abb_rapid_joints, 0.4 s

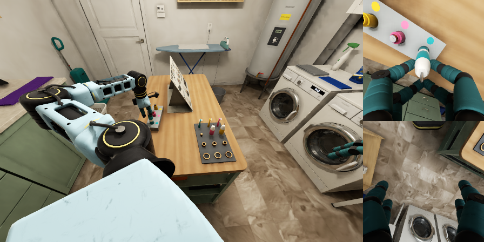R joints 108 12 -96 57 -74 97 135, 564 -74 287, 0 0 -100, 0 100 0, 112, tips 19 -66 131, 19 66 131, -19 66 131, -19 -66 131. L joints 87 127 -97 103 88 -80 62, 189 624 117, 1 3 -100, -6 -100 -3, 18, tips 19 16 130, 19 -19 131, -19 -4 127, -19 6 127. Torso joints 754. Base. Head 59 45. Camera 92 66 596, 36 60 -71, 86 -52 0
T_ROB_R: MoveAbsJ [107.5,11.8,-96.3,56.7,-74.2,97.3,135.0], vmax, fine, tool0;
T_ROB_R: g_MoveTo 111.7;
T_ROB_R: Set_thumb [18.6,-65.8,131.2];
T_ROB_R: Set_index [18.6,65.7,131.2];
T_ROB_R: Set_middle [-18.6,65.7,131.2];
T_ROB_R: Set_ring [-18.6,-65.7,131.2];
T_ROB_L: MoveAbsJ [87.5,127.5,-97.1,103.3,87.9,-79.7,62.4], vmax, fine, tool0;
T_ROB_L: g_MoveTo 18.1;
T_ROB_L: Set_thumb [19.0,15.6,130.1];
T_ROB_L: Set_index [18.6,-18.6,130.8];
T_ROB_L: Set_middle [-18.6,-4.3,127.3];
T_ROB_L: Set_ring [-18.6,6.1,127.4];
Set_torso [754.1];
Set_base [0.0,0.0,0.0];
Set_head [58.8,45.4];

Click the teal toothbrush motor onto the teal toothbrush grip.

T_ROB_R: MoveAbsJ [107.6,11.8,-96.3,56.6,-74.1,97.4,135.0], vmax, fine, tool0;
T_ROB_L: MoveAbsJ [86.9,127.6,-94.8,103.8,88.4,-82.0,62.8], vmax, fine, tool0;
T_ROB_L: g_MoveTo 3.1;
T_ROB_L: Set_thumb [19.0,-4.3,121.2];
T_ROB_L: Set_index [18.6,14.2,113.8];
T_ROB_L: Set_middle [-18.6,14.6,116.1];
T_ROB_L: Set_ring [-18.6,-13.2,116.2];
Set_torso [753.0];
Set_base [0.0,0.1,0.0];
